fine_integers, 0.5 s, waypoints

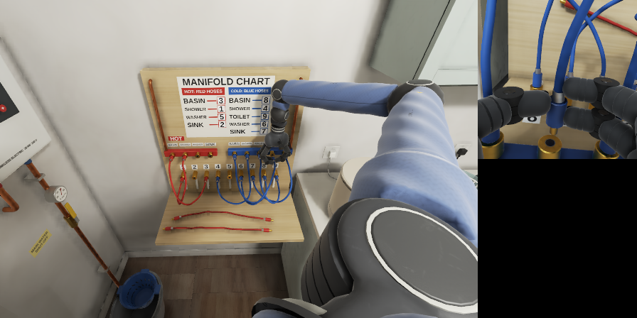R 561 -833 309, 1 -1 -100, 69 72 0, 10, tips 0 -17 157, 15 14 160, -15 16 160. Base. Head -48 37. Camera 113 -77 978, 53 -59 -60, -74 -67 0
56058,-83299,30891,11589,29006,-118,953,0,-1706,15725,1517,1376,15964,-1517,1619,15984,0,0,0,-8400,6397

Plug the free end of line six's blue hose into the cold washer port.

56907,-84404,30705,11702,28655,-220,0,0,-511,15115,1517,331,15405,-1517,518,15440,-18,21,-2,-8332,6414
